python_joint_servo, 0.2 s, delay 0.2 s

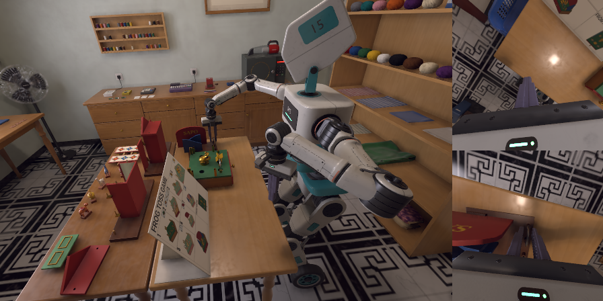R joints 98 53 -116 78 -81 72 -77, 524 -388 41, 0 0 -100, -99 -16 0, 23. L joints 111 87 -92 135 -76 102 -81, 290 341 193, 0 0 -100, 76 -64 0, 0. Torso joints 326. Base. Camera 458 908 759, -1 -85 -53, -100 4 -5
right.servo_j([1.713, 0.921, -2.029, 1.354, -1.408, 1.256, -1.345])
right.gripper.move(0.023)
left.servo_j([1.941, 1.516, -1.613, 2.350, -1.323, 1.786, -1.411])
left.gripper.move(0.000)
torso.move(0.326)
base.move(0.000, 0.000, 0.000)

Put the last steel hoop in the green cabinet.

right.servo_j([1.712, 0.922, -2.028, 1.356, -1.409, 1.255, -1.344])
right.gripper.move(0.000)
